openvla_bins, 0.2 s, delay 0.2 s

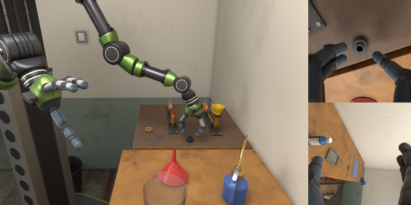R -161 30 459, 77 44 -47, 18 -85 -50, 126, tips 0 -75 146, 12 74 147, -12 74 147. L 175 139 1055, -6 91 41, 86 26 -44, 44, tips 0 31 145, 12 -30 147, -12 -30 147. Base. Camera 582, -1 -93 -38

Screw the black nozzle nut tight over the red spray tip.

128 128 128 128 128 128 255 128 128 128 128 128 128 128 128 128 128 136 131 128 128 128 89 128 128 128 128 128 128 128 128 128 128 128 128
